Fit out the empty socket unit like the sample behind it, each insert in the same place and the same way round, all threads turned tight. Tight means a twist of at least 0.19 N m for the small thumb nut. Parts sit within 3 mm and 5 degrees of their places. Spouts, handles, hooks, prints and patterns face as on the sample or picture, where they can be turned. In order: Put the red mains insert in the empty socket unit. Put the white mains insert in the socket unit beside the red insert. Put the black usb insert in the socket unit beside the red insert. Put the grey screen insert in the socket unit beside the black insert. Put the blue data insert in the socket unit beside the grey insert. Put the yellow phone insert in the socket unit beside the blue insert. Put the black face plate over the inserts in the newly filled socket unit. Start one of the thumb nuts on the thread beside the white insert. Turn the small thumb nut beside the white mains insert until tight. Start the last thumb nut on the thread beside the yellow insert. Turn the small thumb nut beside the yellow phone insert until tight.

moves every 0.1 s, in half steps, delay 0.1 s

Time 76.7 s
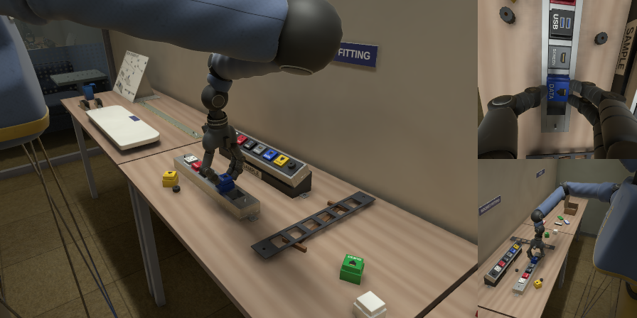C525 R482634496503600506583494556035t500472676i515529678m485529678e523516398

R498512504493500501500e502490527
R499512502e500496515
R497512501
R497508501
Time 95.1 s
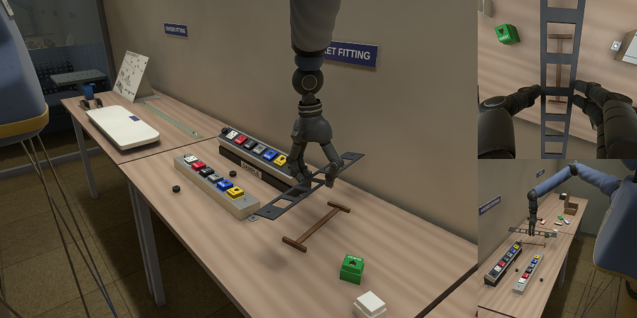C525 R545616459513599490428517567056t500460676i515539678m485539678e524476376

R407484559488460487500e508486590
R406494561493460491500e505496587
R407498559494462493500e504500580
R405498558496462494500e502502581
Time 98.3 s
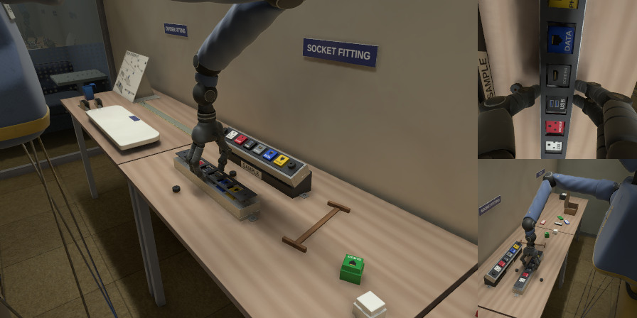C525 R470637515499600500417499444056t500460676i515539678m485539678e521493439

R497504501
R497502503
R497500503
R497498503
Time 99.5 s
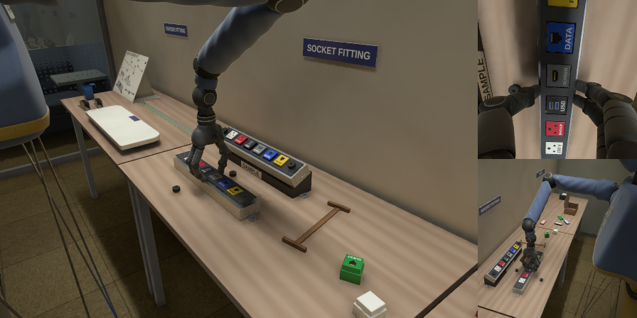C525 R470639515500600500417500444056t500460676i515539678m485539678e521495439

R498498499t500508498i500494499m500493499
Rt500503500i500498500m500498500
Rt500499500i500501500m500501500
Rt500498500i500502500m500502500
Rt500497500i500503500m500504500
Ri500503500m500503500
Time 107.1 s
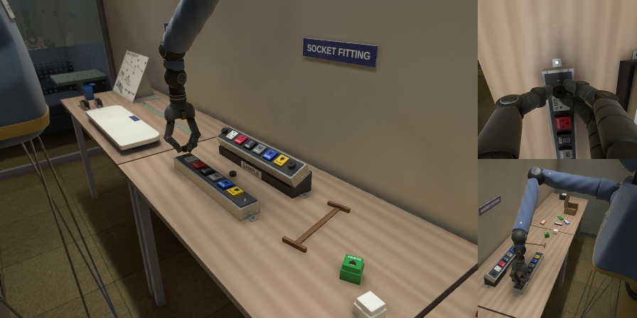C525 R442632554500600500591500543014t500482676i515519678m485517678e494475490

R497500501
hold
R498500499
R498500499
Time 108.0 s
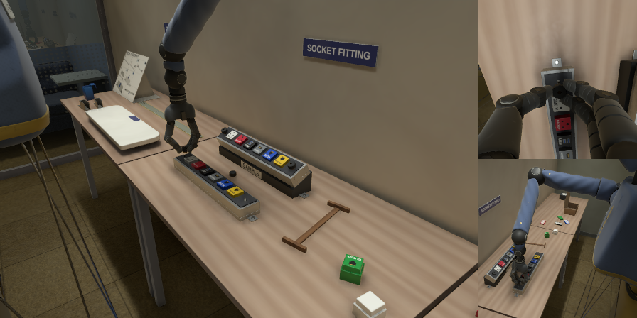C525 R442633554500600500591500542014t500482676i515519678m485517678e494475490

R493508508
R493508506
R496508505
R497508503
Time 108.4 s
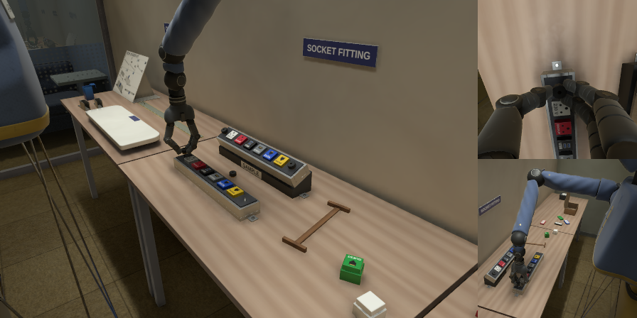C525 R441635556500600500591500542014t500482676i515519678m485517678e493477491

R497508501
R498508499
R498506499
R497504501
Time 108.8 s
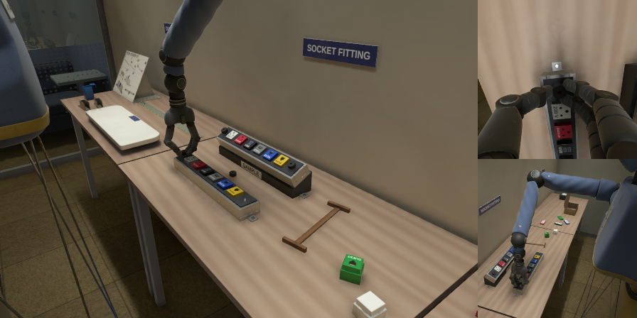C525 R441637556500600500591500542013t500482676i515519678m485516678e493479492

hold
hold
R497504501500528500500
R497504501500558500500
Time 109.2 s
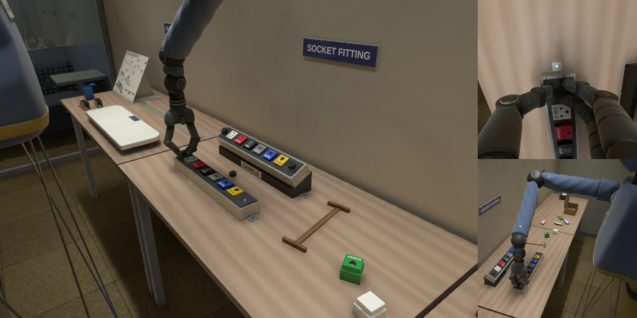C525 R441637556500600500591500541013t500482676i515519678m485516678e493479492

R497504501500582500500
R497504501500596500500
R497504501500604500500
R499504502500606500500e513554479
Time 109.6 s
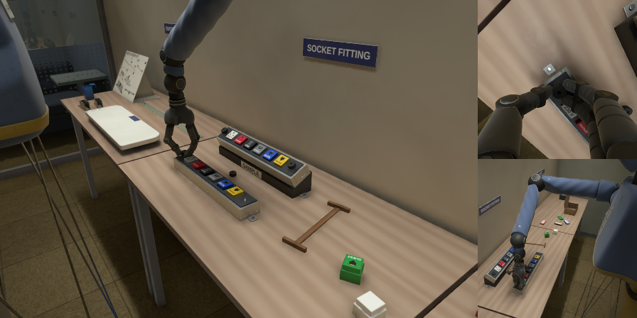C525 R441637556500600500598500481013t500482676i515519678m485516677e496487488

R499506502500606500500
R500504500500606500500
R500504500500606500500
R500506500500606500500
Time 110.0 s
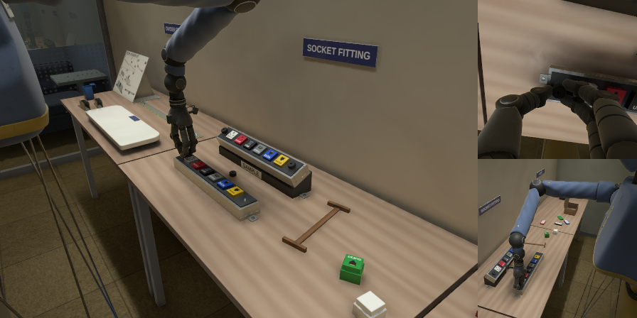C525 R441637557500600500558500419013t500481676i515519678m485516677e499497483

R501504498500606500500e505548483
R501504498500606500500
R499506497500606500500
R500504496500606500500
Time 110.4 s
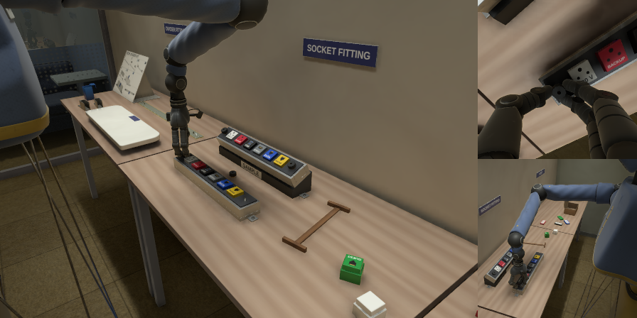C525 R441637557500600500486500401013t500481676i515518678m485516677e501506479

R500504496500606500500
R500506496500604500500e500542485
R500506496498604499500
R498504495498604499500
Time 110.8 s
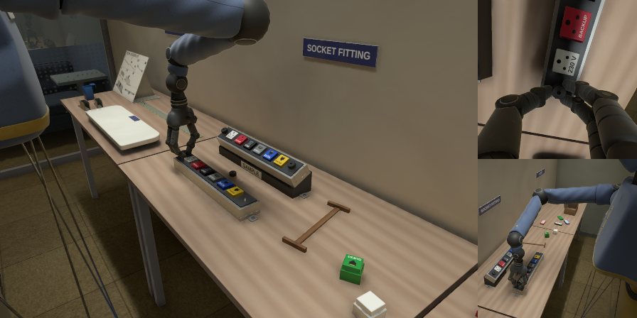C525 R442637557500600501422500438013t500481676i515518678m485516677e502515474

R498506495500604500500
R498506495500602500500m500489496
R496504494500600500500
R496506494498600499500e494534489
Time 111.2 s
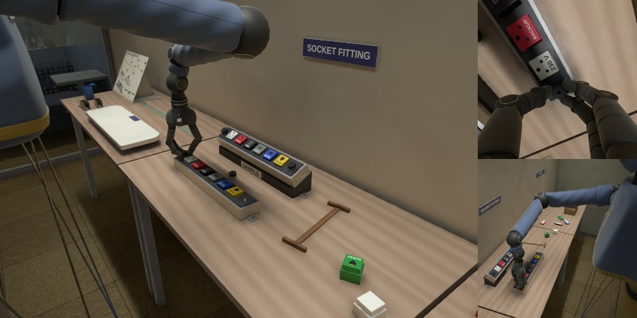C525 R442637557500600500400500507013t500481676i515518678m485516677e502523471

R496506494498602499500
R495506496500602500500
R496506494500598500500
R495506496500596500500e498506499
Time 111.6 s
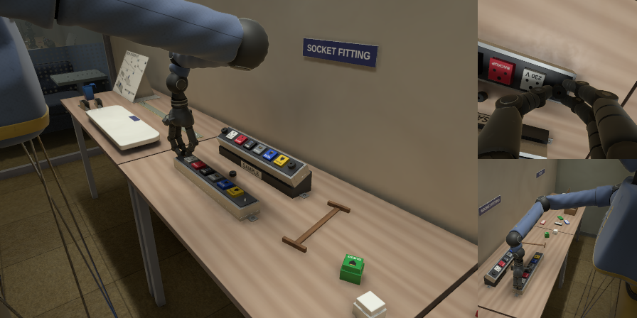C525 R442637556500600501430499571013t500481676i515518678m485516677e501529469

R495506496498594499500e501488507
R494504498498592499500
R494504498500592500500e497512497
R494506498500594500500e501492503
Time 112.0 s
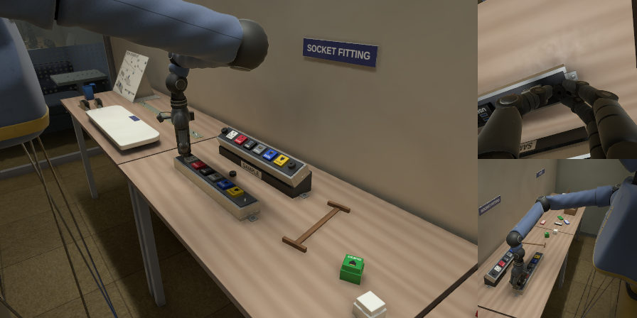C525 R442637556500600500490500599013t500481676i515518678m485516677e500529469

R494506498500594500500
R494504498500590500500e497506501
R496502500500582500500e504474510
R496500500500566500500e509442521
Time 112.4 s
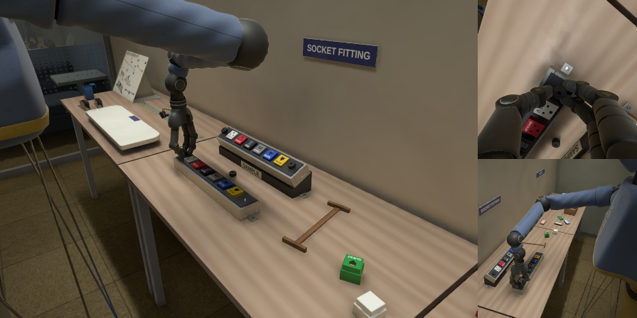C525 R441637556500600500552500585013t500482676i515519678m485516677e501529469

R496496500500536500500e505450519
R498496499e504466510
R498496499
hold
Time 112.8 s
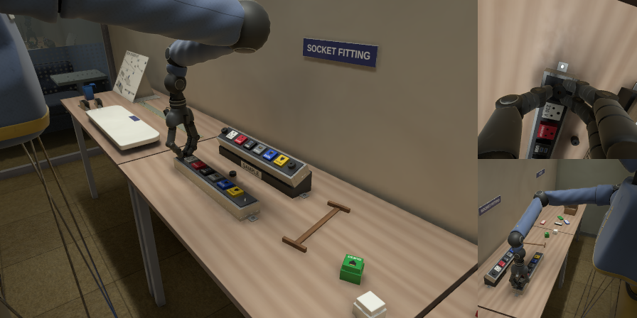C525 R441637556500600500570500571013t500482676i515519678m485516678e502519472

hold
R498496499498502499500t500512495i500489496m500492497
Rt500503499i500497499m500498499
Rt500499500i500501500m500501500
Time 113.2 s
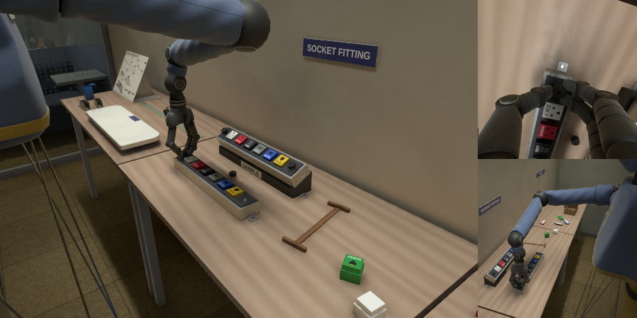C525 R441637556500600500570500571014t500481676i515519678m485517678e502519473

Rt500498500i500502500m500502500
Rt500497500i500503500m500503500
Rt500497500i500503500m500503500
R497498501
hold
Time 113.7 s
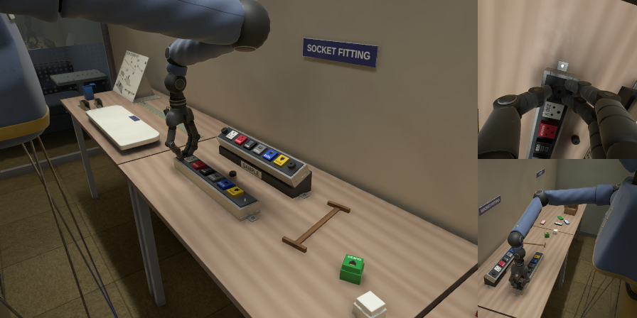C525 R441637555500600500571500571021t500478677i515523678m485520678e502518473

R497496501500492500500t500499500i500500499m500502500e500488504
R497490501500466500500t500499500i500499500m500502500e505446515
R499484502500438500500t500499500e502436522
R499486502500416500500e502446516
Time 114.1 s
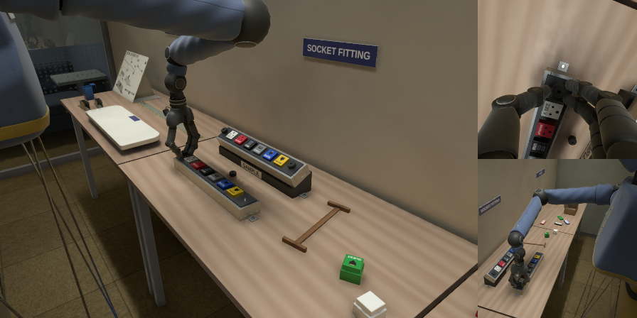C525 R441636556500600500563500578024t500476677i515524678m485522678e502514475

R497492501500404500500m500501500e498460514
R497494501500404500500e499460513
R499496502500408500500
R500498500500408500500e497486507
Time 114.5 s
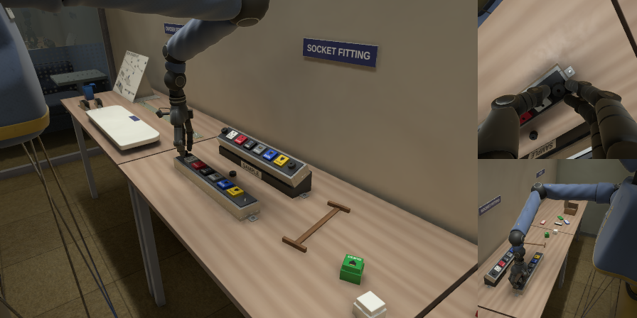C525 R442634556500600500503500600025t500476677i515523678m485523678e502503478

R500496500498404499500
R497498501498398499500
R497498503500396500500e492458518
R497498503500396500500
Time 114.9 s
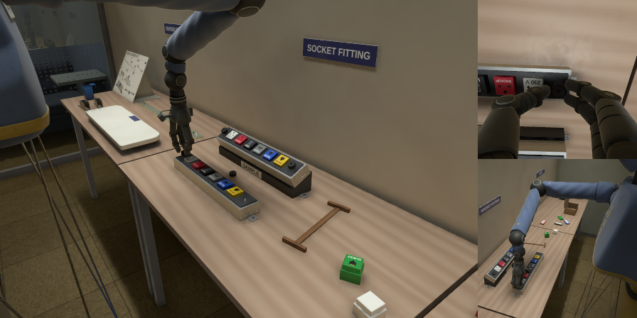C525 R442634556500600500437500578025t500476677i515523678m485524678e501498481

R497498501498396499500
R499496502498396499500
R497496503500396500500e483452525
R497498503500396500500
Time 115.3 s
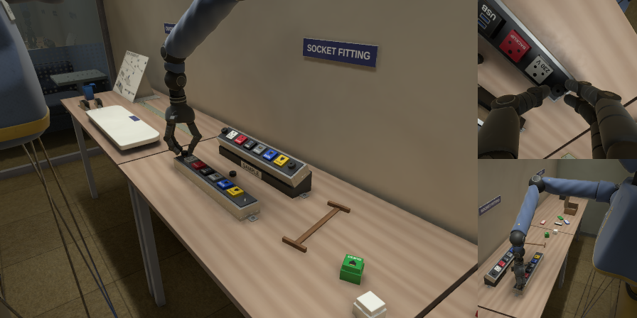C525 R442635556500600500401500513025t500476677i515523678m485524678e498489485

R497498501500396500500e479454526
R496500500500396500500
R497496501500396500500e473452528
R495496502498394499500
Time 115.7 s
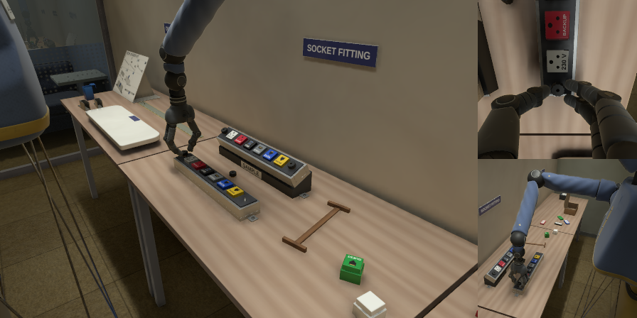C525 R442635556500600500419500441025t500476677i515523678m485524678e494478491

R495496502498392499500
R495498502500392500500e466456529
R497496501500392500500
R496496498500392500500
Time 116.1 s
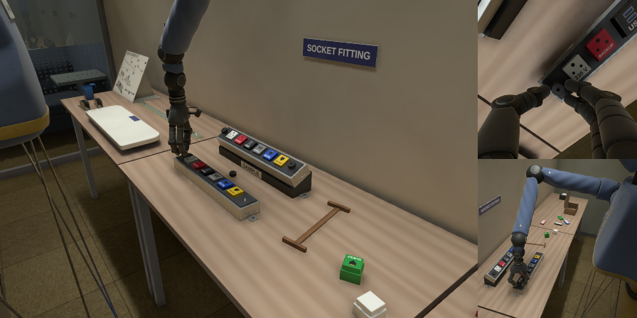C525 R442635557500600500484500401025t500476677i515523678m485524678e487468498

R496498498500390500500e457456532
R496498498500390500500
R496498500498392499500
R498498499498396499500e453464530
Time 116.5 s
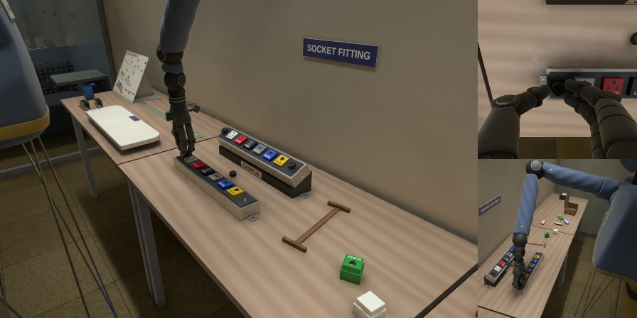C525 R441635556500600500560500420025t500476677i515523678m485524678e477458505

R499498497500398500500e462474523
R499498497500400500500e483490510
R498502499500402500500e499506502
R501504498500408500500e516518493
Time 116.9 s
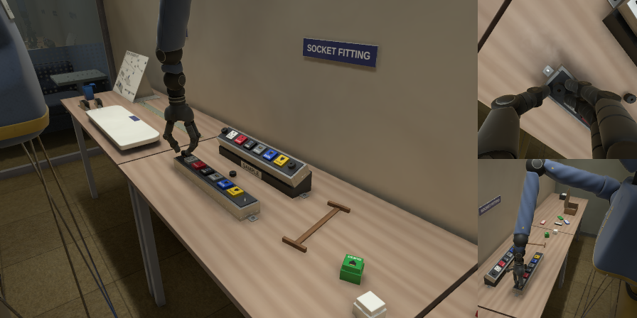C525 R441635556500600500598500482025t500476677i515523678m485524678e469452510

R501506498500418500500e533534483
R499508497500440500500e539540479
R496504498500470500500e525528486
hold
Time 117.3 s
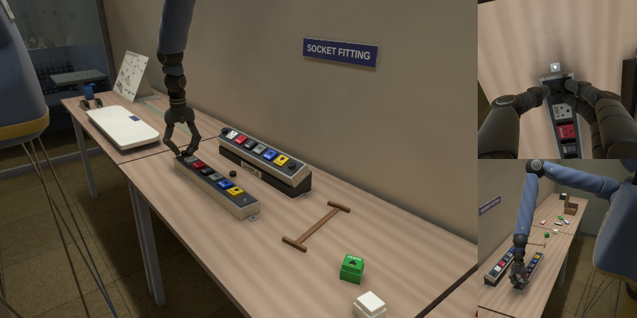C525 R441636556500600500592500539025t500476677i515523678m485524678e474456507

hold
hold
hold
hold
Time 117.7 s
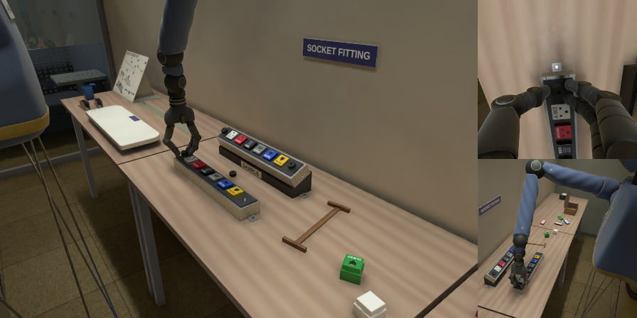C525 R441636556500600500590500543025t500476677i515523678m485524678e475457506

R498498499
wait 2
Rt500504500i500496500m500497500
Rt500505500i500494500m500495500
Rt500505500m500495500
Rt500501500i500494500m500495500
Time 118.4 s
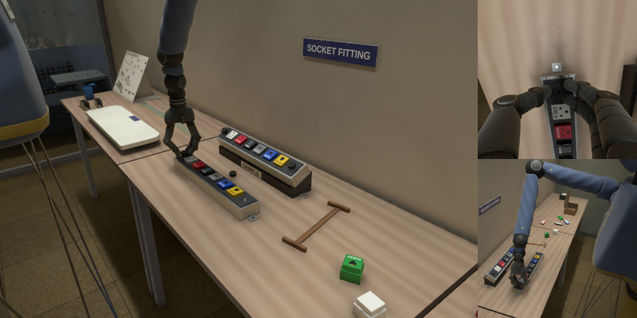C525 R441636556500600500591500542020t500478677i515520678m485521678e475457506

R498498499t500503499i500497499m500498499
Rt500511496i500492497m500492497
Rt500519492i500486494m500487495
Rt500522490i500484493m500484494
R498496499500502500500i500484494
R498496499500524500500i500484494m500484494e538538475
R498496499500552500500e577574445
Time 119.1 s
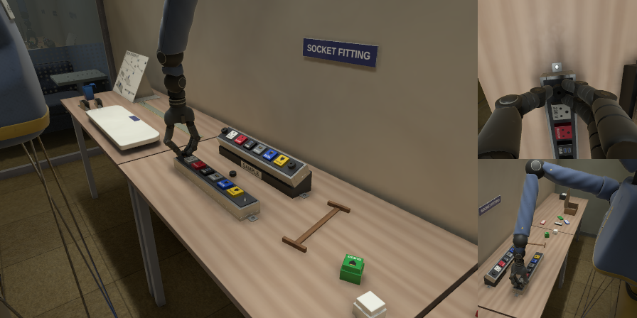C525 R441636556500600500591500542014t500481676i515517678m485518678e475457506

R500496500500582500500e576582442
R502498501500600500500
R500496500500608500500
R500496500500610500500
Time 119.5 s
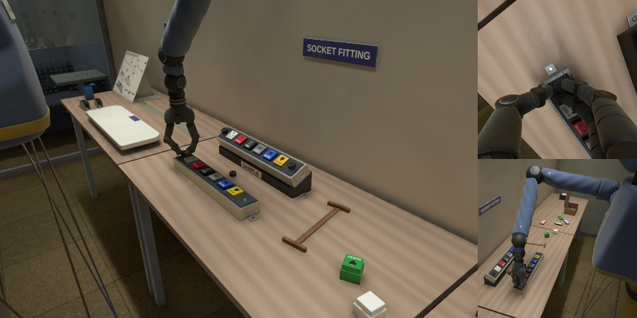C525 R441636556500600500600500491013t500481676i515516678m485518678e488471496

R501498498500610500500
R501498498500610500500
R502498496500608500500
R502498496500606500500e519548475
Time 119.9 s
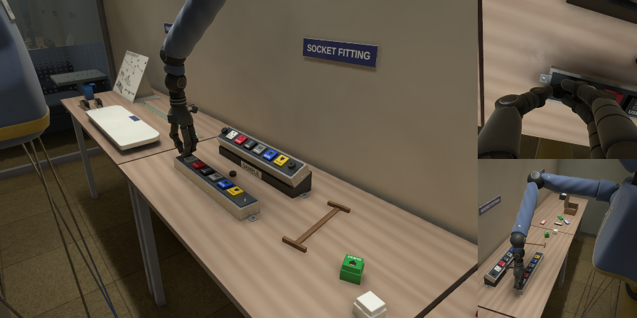C525 R441636557500600500563501422013t500481676i515516678m485518678e495483489

R502498496498606499500
R502498496498606499500
R500498496500606500500
R500498496501604498500e512548477
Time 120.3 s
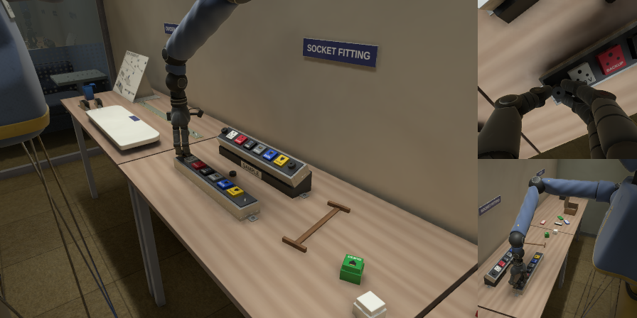C525 R442636557500600500491500400013t500480676i515515678m485517678e499493484

R500498494501604498500
R500498496500598500500
R500498496500592500500e505524489
R498498495498592499500e503514493
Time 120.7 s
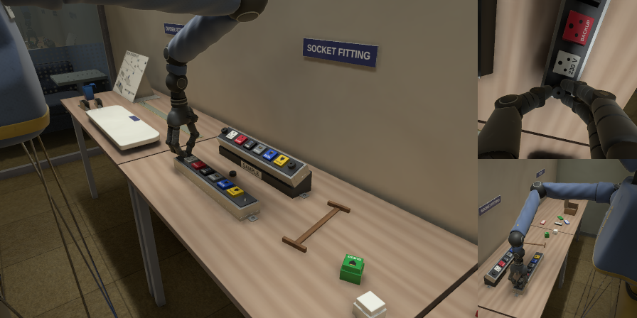C525 R442636557500600501426500433013t500480676i515515678m485517678e502503479

R498498495498598499500
R498498495500602500500
R498498495500604500500e503540482
R498498495500604500500
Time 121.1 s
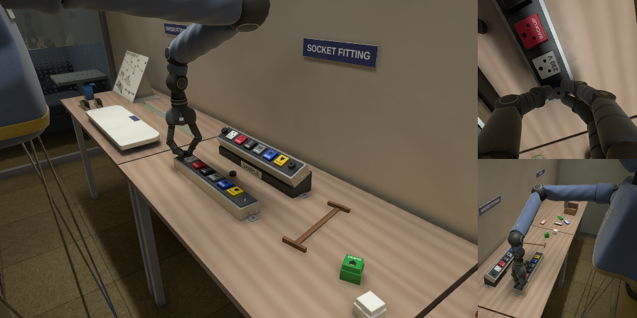C525 R442636556500600500400500496013t500481676i515515678m485518678e502508476

R498498495498604499500
R498498495498602499500
R497498497499600497500e497534490
R495498496501600498500
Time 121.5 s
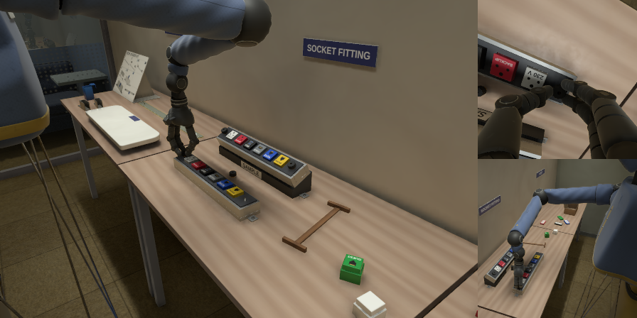C525 R442636556499600500424499565013t500482676i515516678m485519678e502517472

R497498497500600500500
R497498497498600499500e495530491
R496498498498600499500
R498498499498600499500t500519492m500482493
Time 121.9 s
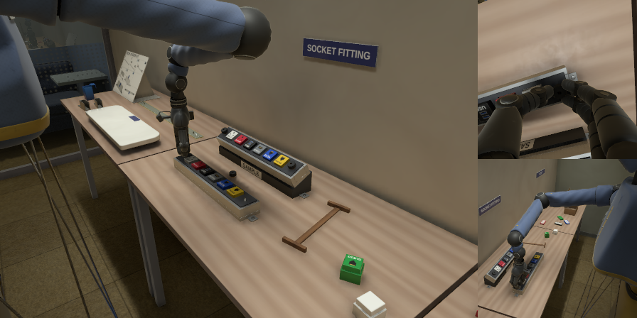C525 R442636556499600501486499599013t500482676i515517678m485519678e502523470

R498498499500600500500e494526493
R498498499499590497500e500490506
R498498499499576497500e505452519
R501498498498548499500e506452518
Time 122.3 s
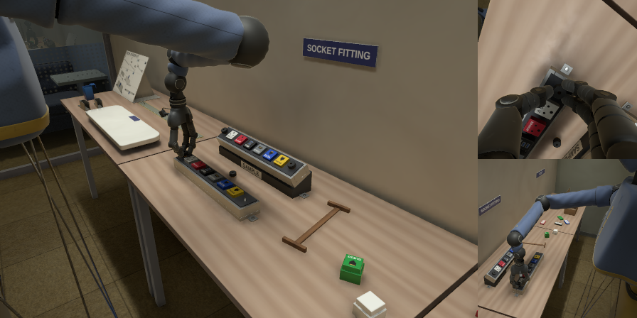C525 R441636556500600500553500585013t500482676i515517678m485519678e501527470

R501498498500520500500
hold
hold
Rt500512495i500491496m500490496
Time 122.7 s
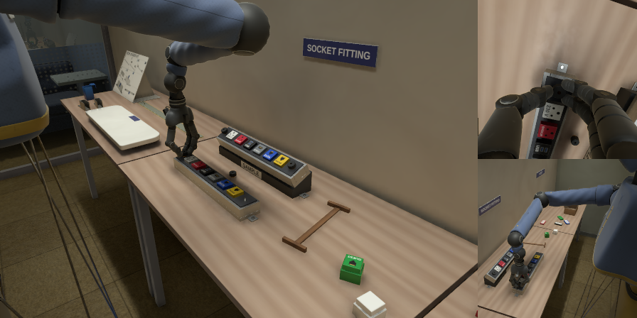C525 R441636556500600501570500571013t500482676i515517678m485518678e502521472

Rt500502499i500498499m500498499
Rt500499500i500501500m500501500
Rt500498500i500502500m500502500
Rt500497500i500503500m500503500
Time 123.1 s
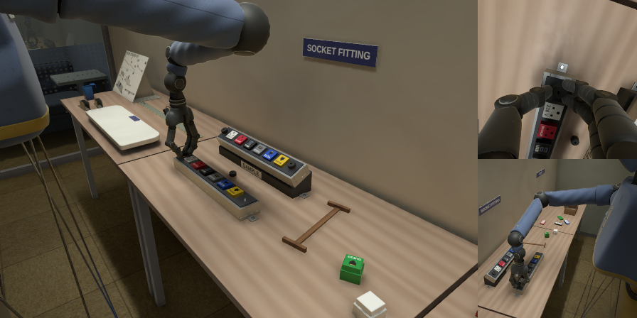C525 R441636556500600501570500571017t500480677i515518678m485520678e502521471

Rt500497500i500504500m500504500
Rm500502500
hold
R497496501500490500500e500480511
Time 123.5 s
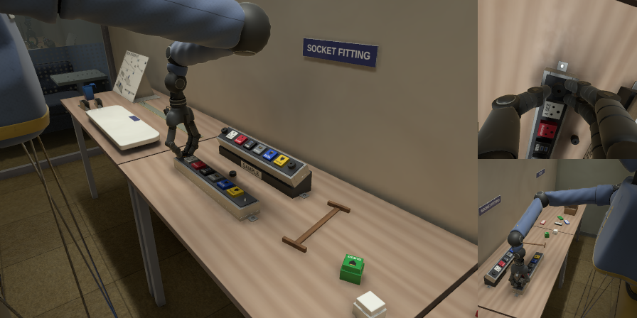C525 R442636556500600500570500571024t500476677i515522678m485523678e502521471

R498490499500464500500e504440521
R500486500500436500500e504434521
R500486500500414500500e502448516
R500492500498402499500i500501500e498464514
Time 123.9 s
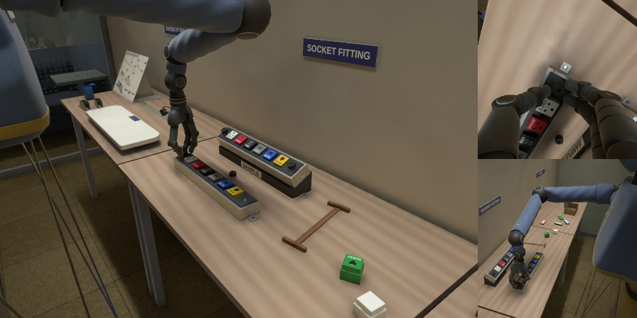C525 R442635556500600500544500590024t500476677i515523678m485523678e502511475

R500494500500398500500t500499500e498462514
R499498502500398500500
R499498502500402500500
R497496501498408499500e496482509
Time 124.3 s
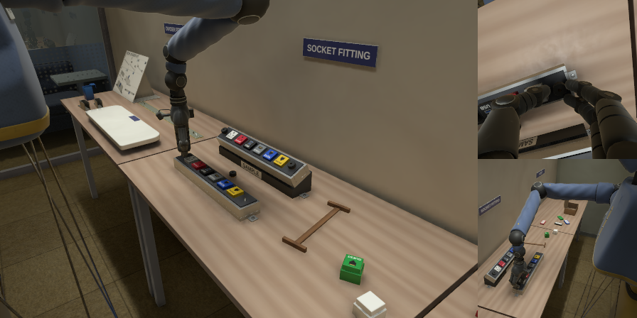C525 R442635556500600501472500596025t500475677i515524678m485523678e502503478

R497496501498408499500m500501500
R497498501500404500500
R499498502500400500500e493458517
R499498502500396500500
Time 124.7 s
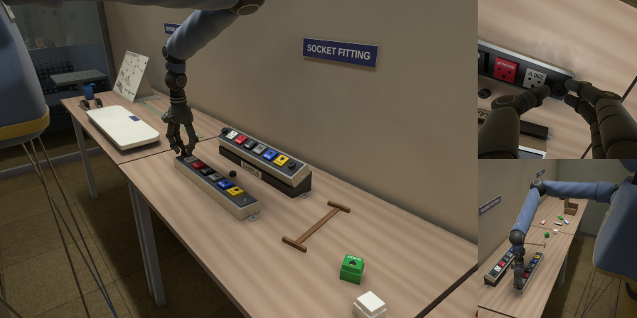C525 R442635556500600500412500548026t500475677i515524678m485524678e501495481

R497496503498396499500
R497498503498396499500
R497498503500396500500e482450527
R496498500500396500500
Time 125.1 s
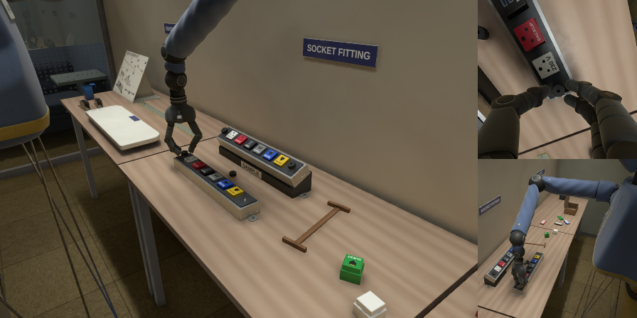C525 R442635556500600500401500483026t500475677i515524678m485524678e498488485

R497496501500396500500
R496498500500396500500e476458527
R497496501500394500500
R495496502500392500500
